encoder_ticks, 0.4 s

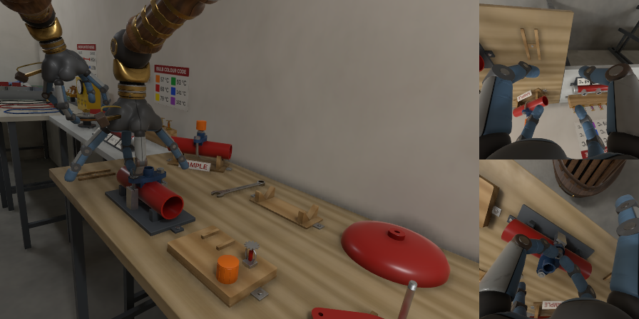R joints 18 59 -118 91 55 -67 9, 493 45 984, 0 -1 -100, 19 98 -1, 10, tips 0 -16 163, 132 0 168, 1 14 163, -132 0 168. L joints -63 49 127 123 -16 -75 -120, 499 405 1087, 39 15 -91, -70 69 -19, 110, tips 0 65 179, 64 0 179, 0 -65 179, -65 0 178. Torso joints 722. Base. Camera 199 -593 1238, 69 67 -29, 71 -69 9
2254,2719,702,3087,2675,1284,2156,10,0,-16,163,132,0,168,1,14,163,-132,0,168,1332,2602,3495,3449,1868,1197,678,110,0,65,179,64,0,179,0,-65,179,-65,0,178,722,0,0,2048

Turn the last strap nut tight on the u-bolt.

2296,2638,769,3083,2607,1211,2516,0,0,-10,159,124,0,173,-1,5,156,-123,0,173,1332,2601,3495,3448,1868,1198,678,110,0,64,179,65,0,179,0,-65,179,-65,0,179,722,0,0,2048
